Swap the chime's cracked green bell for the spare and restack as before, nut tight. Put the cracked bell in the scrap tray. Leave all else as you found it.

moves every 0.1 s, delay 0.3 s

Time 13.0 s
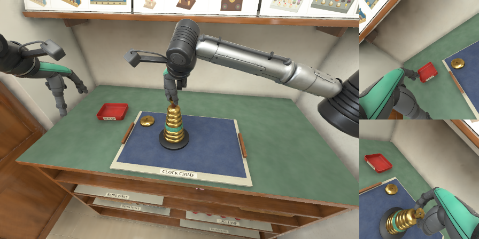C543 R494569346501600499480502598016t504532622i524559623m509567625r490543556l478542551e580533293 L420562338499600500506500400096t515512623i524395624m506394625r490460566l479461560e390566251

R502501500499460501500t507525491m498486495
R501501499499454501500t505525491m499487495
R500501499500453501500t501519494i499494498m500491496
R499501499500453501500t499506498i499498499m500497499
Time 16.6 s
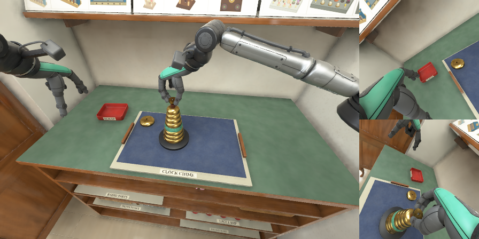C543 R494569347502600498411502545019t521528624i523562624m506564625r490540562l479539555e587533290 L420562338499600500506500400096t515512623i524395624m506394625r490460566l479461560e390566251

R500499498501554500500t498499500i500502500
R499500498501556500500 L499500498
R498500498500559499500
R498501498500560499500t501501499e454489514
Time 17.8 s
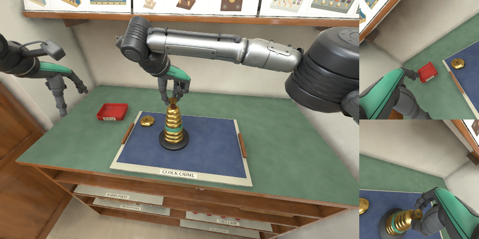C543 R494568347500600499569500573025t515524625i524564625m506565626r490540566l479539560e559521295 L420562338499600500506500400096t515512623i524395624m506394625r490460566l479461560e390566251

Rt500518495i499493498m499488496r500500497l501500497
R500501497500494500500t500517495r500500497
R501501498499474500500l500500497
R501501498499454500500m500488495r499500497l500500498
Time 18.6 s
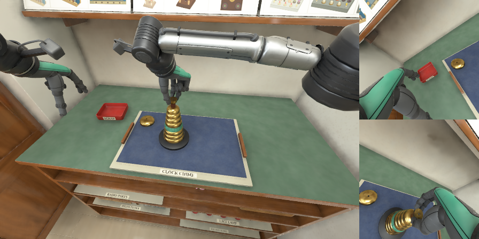C543 R494568347501600498535501594018t518529624i523561624m506564626r490540560l479539554e565520294 L420562338499600500506500400096t515512623i524395624m506394625r490460566l479461560e390566251

R502501499500442501500
R502501500500444501500t496514496i500495499m500493497
R503501500500445501500t499505499i500498500m500497499
R503502501499446501500t501500500i500501500m499500500r500500501l500500501
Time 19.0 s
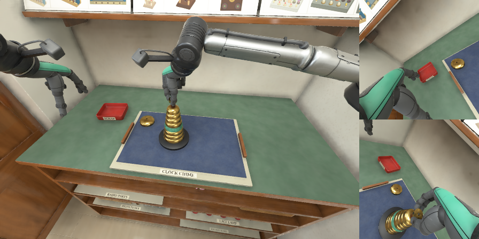C543 R494569346501600498454503589018t518529624i523561624m506563625r490541557l479540552e584524291 L420562338499600500506500400096t515512623i524395624m506394625r490460566l479461560e390566251

R502502501500474502500t500499500i499501500m500501500
R502501500500514501500t499498500i499502500m500502500e497497501
R502500498500544500500t498499500i500502500m500503500
R502499496500553500500t499497500i500503500m500504500
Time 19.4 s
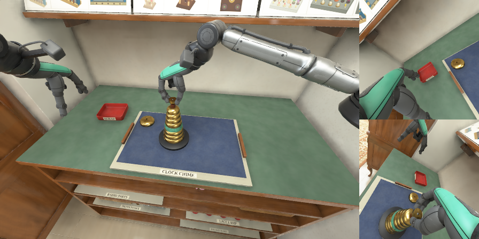C543 R494569347502600499406502535021t520527624i524563625m506564625r490541557l478541552e587531290 L420562338499600500506500400096t515512623i524395624m506394625r490460566l479461560e390566251

R501500496501555500500i500502499m500503500
R500500497501557500500t500498500i499501499e470483510
R499500498501560500500t497505500i500501500m500495500r500499508l501498507
R498500498500561499500i500502501
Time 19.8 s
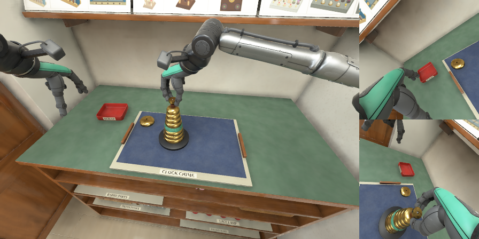C543 R495569346501600498439502579027t519525624i524567625m506567625r490541558l478541553e589527289 L420562338499600500506500400096t515512623i524395624m506394625r490460566l479461560e390566251

R498500497500561499500t497505500e441493513
R499501497500561499500t499501500m500499500
R499500497500547499500t501507498i500497499m500497498r500501500l500501500
R499501497499505499500t503514496i500493498m500494497r500500497l500500498
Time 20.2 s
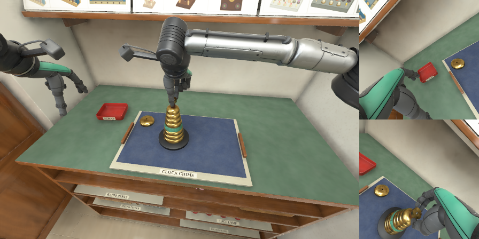C543 R495568346500600498517502599025t515527625i523569625m506564625r490540565l479538559e577520292 L420562338499600500506500400096t515512623i524395624m506394625r490460566l479461560e390566251

R500502498499464500500t503519495i499491498m500491496l501500497e525503498
R502501498499443500500t501514496i499495498r500500497l501500497
R502501498499440500500t500516495i499495499m499490496r500500497l501501497
R501501498499439500500r500500497e540517492
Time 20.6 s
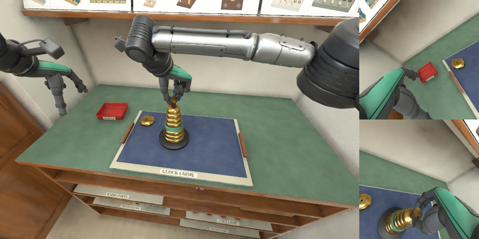C543 R495568346501600499551501586021t515529624i523566624m506565625r490540564l479539558e563519294 L420562338499600500506500400096t515512623i524395624m506394625r490460566l479461560e390565251

R500501498499440501500r500500497l500500498
R501501498500442502500t497515496r500500497l500500498
R501501498500444502500t498511497i500496499m500492497
R501502498499444501500t500504499i500499499m500497499r500500501l500501500
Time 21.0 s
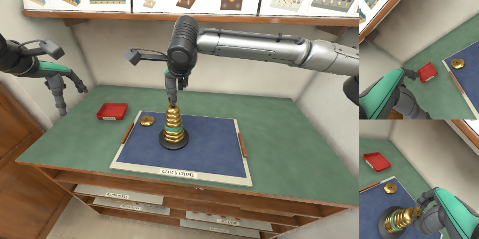C543 R495568346502600498471502596020t517530624i523566625m505564625r491540561l479540555e581521291 L420562338499600500506500400096t515512623i524395624m506394625r490460566l479461560e390566251

R500502498499447501500t501499500i500501500m501500500l500500501
R500502498499478502500t501498500i500501500m500501500e488510506
R500502497500518501500t500498500i500502500m500502500
R501500497500545500500t500498500i500503500m500503500
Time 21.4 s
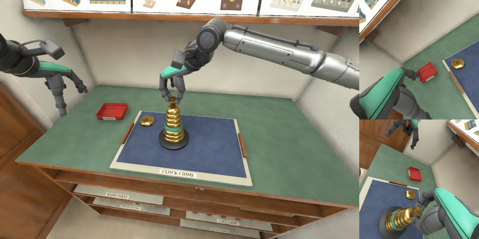C543 R495568346502600499412502548021t517529624i523566624m505565625r491540559l479540554e589529289 L420562338499600500506500400096t515512623i524395624m506394625r490460566l479461560e390566251

R499499497500553500500
R499499498500555500500
R499500499501558500500e467483511
R499501499501560500500t499498500m500501500r500500502l500500502
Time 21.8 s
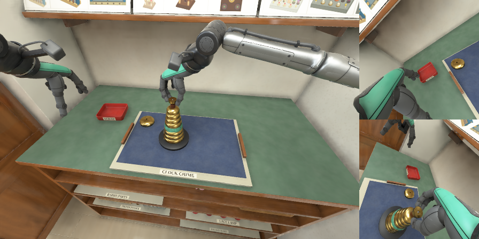C543 R495569346501600498427502568027t517527624i524569625m505569625r491540560l479539554e589527289 L420562338499600500506500400096t515512623i524395624m506394625r490460566l479461560e390566251

R498500498500561499500t498498500i500500501r500501504l500500504
R498499497500561499500t498504500i500498501m501496500r499500505l500500505e439493513
R499501496500561499500t499504500i500497500
R499501496500552499500i500495500m500495500
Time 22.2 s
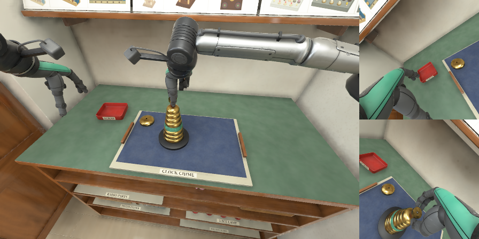C543 R495568346500600499498501600029t517525624i523570625m506569625r491540561l479539555e581519290 L420562338499600500506500400096t515512623i524395624m506394625r490460566l479461560e390566251

R499501496499530499500t500498500i500495500m500496500
R500501497499511499500m500499500
Rt500503500i500499500m500498499
Rt501511498i499497499m500495498r500501498l500500498
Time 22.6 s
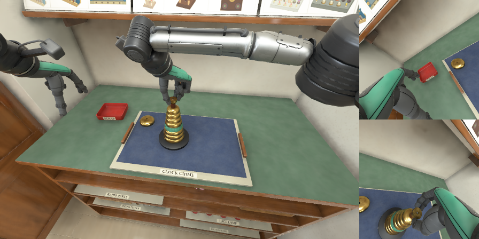C543 R495568346500600499567501574024t515527624i523567625m506566626r490540566l479539560e561517294 L420562338499600500506500400096t515512623i524395624m506394625r490460566l479461560e390566251

Rt502518495i499493497m499492496r500500497l501500497
R499501497500498500500t501513497i499494498m500494498
R500501498500481500500i499492498m500493498r500500497l501501497
R500501499499459500500r500500497e531501498
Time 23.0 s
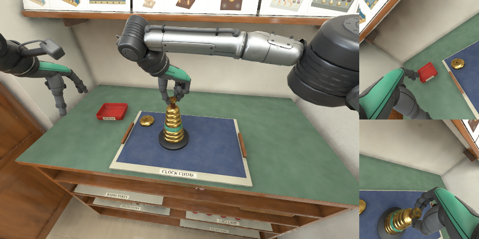C543 R495568346500600499570501571022t515528624i524566626m506564625r490540565l478539559e558518294 L420562338499600500506500400096t515512623i524395624m506394625r490460566l479461560e390566251

R501501499499444501500t501512497i499491498l500500498
R500501498499440501500t501514496m500493497r500501497l500500498e547508493
R500501498500440501500t501516495i499491497m500492497l500500498
R500501497500440501500t501517495i499490497m499491497r500501497l500501498
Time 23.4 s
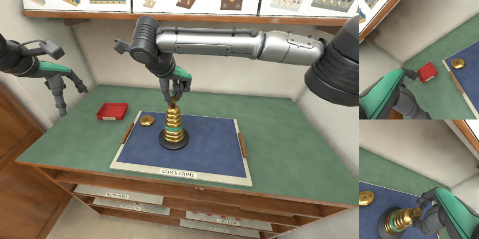C543 R495568346501600498541501591020t515529624i524566625m506563625r490540561l479540555e564517294 L420562338499600500506500400096t515512623i524395624m506394625r490460566l479461560e390566251

R500502497500441501500l500501498
R500501497499443501500m500492497
R501502497499445501500t501508498i499496499m501496498e501523503
R501502497499447501500t500499500i499500500m501500500r500500501l500499501
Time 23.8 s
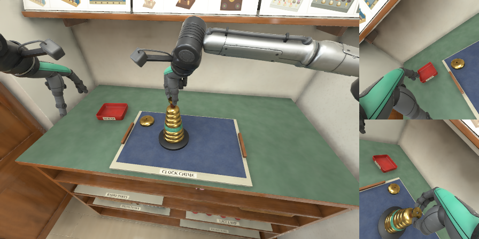C543 R495568346501600498460502591020t515529624i524565625m506563625r490541558l478541553e584521290 L420562338499600500506500400096t515512623i524395624m506394625r490460566l479461560e390566251

R500502496500462501500i500501500m500501500
R499502496499499501500t500498500i500501500m500501500
R500502496499534500500t500498500i500502500m500502500
R500500496500551500500t500497500i500504500m500503500
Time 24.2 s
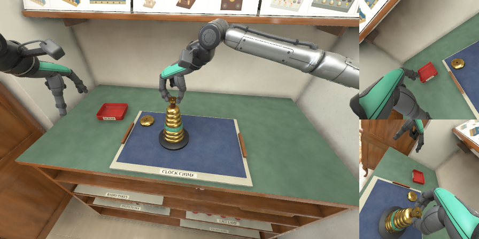C543 R495568346501600499408501540022t515529624i524567625m506565625r490541558l478541552e589528289 L420562338499600500506500400096t515512623i524395624m506394625r490460566l479461560e390566251

R500499497501553500500t500497500m500503500
R499500498500555500500i500501500m500502499e474491510
R499501499500559499500t501501500i499499500m500500499r500499505l501499505
R499501499500561499500t501505500i499495500r500499508l501499507
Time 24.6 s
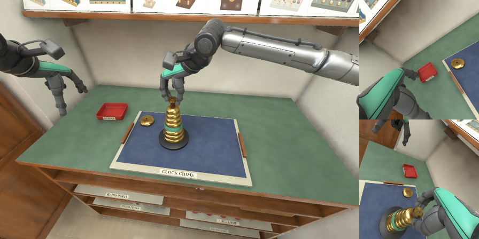C543 R495568346500600499433501574028t514526624i524569625m506568626r490541558l478540553e589526289 L420562338499600500506500400096t515512623i524395624m506394625r490460566l479461560e390566251

R499500499501562499500i500495500m500501500l501499506
R499499498501562499500t500504500i500495500e438496512
R499499497500560498500t500501500i500499500m500500501e435497508
R500499497500528499500t501507498i499496498m500496499r500501499l500500499e465492502
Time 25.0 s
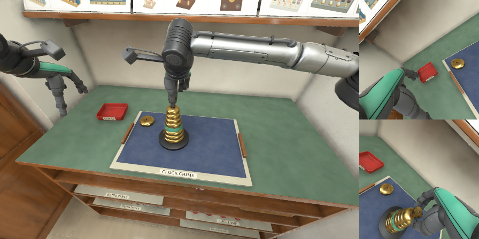C543 R495569346500600498505502600026t515527624i524568625m506569625r490540564l479539558e579522292 L420562338499600500506500400096t515512623i524395624m506394625r490460566l479461560e390566251

R501500498500483499500t502514496i498493498m500493498r500500497l500500497
R503500498500452500500t502516495i499491497m500492497l501500497
R503500498500441500500t501511497i499494499m500496499r500500497
R502500498500440501500t500513496i499493498r500500497l501501497
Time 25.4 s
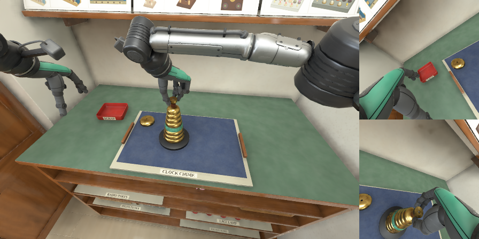C543 R495569346500600498557502582023t515530624i524567625m506568625r490540566l479539559e561518294 L420562338499600500506500400096t515512623i524395624m506394625r490460566l479461560e390566251

R501500499500440501500t499514496i499491498m500496499e538519492
R501500499500441501500t499515495i499490497m500495498r500500497
R501500499500443501500r500500497l500500498
R501501499500445501500t500508498i499496499m500497499r500500499l500500499
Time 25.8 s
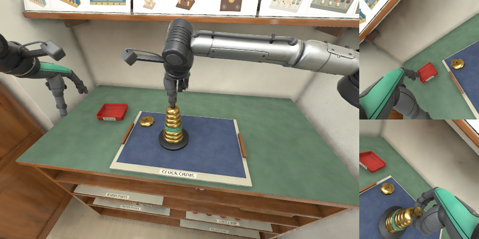C543 R495569346501600498481502598021t516530624i524567625m506567625r490540562l479539556e579520292 L420562338499600500506500400096t515512623i524395624m506394625r490460566l479461560e390566251

R501501499500446501500t501500500i500501500m500500501r500500501l500500501
R500501498499459502500t501499500i500502500m500501500e484518509
R499501498499495501500t500498500i500502500m500502500
R500500498500531500500t500498500i500502500m500503500
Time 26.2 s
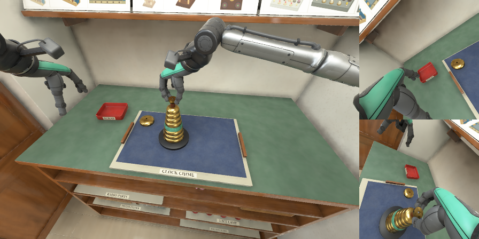C543 R495568346502600499417502556021t515530624i524566625m506567624r490540559l479540554e589527289 L420562338499600500506500400096t515512623i524395624m506394625r490460566l479461560e390566251

R500500498501550500500
R499499498501555500500m500501500
R499500498500557500500t500498500i500501500m500499500r500500502l500500501e475483508
R499500499500559500500t499497500m500499500l500500502
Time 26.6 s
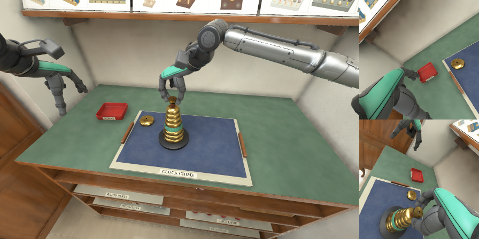C543 R495568346501600498419502559027t516527624i524569625m506570625r490540561l479540555e589528289 L420562338499600500506500400096t515512623i524395624m506394625r490460566l479461560e390566251

R499500499501560499500m500500501l500499503e451486514
R499500498501561499500t499500500i500499500m500500501r500500504l500499504
R499500498501561499500t500504500i500495500m500495500
R499500498500561499500e435502509
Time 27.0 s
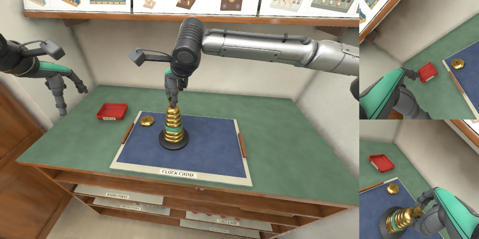C543 R495569346500600498485502599029t516525624i524570625m506569625r490540563l479540556e583520290 L420562338499600500506500400096t515512623i524395624m506394625r490460566l479461560e390566251

R499500497500545498500i500495500m500494499
R500499497500522498500t501500500i499500500m500499500
Rt501507498i499497499m500496498r500500499l500501498
R501501497t501514496i499494498m500493497r500500497l501500497
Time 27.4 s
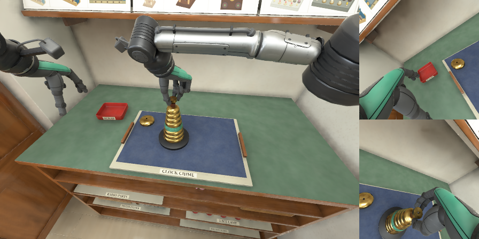C543 R495569346499600499562502578024t515527624i524566625m506566625r490540566l478539560e563517294 L420562338499600500506500400096t515512623i524395624m506394625r490460566l479461560e390566251

Rt501516496i499492498m500492497
R500501497500494500500t500510497i499495498m500495498r500500497l501501497
R500500498500473500500t500510498i499494499m500494498r500500497l501501497
R501500498500452501500
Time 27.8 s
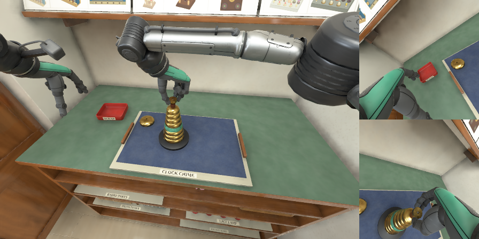C543 R495569346501600498570501572021t516529624i524565625m506565625r490540564l479539558e557517294 L420562338499600500506500400096t515512623i524395624m506394625r490460566l479461560e390566251

R501500498500441501500r500500497l500500498e550506494
R501501498499440501500t500511497r500500497l500500498
R500501498499440500500t500513496i499493498m499493498l500500498
R500501498500440501500t500515495m499492497r499501498l500501498e533521493
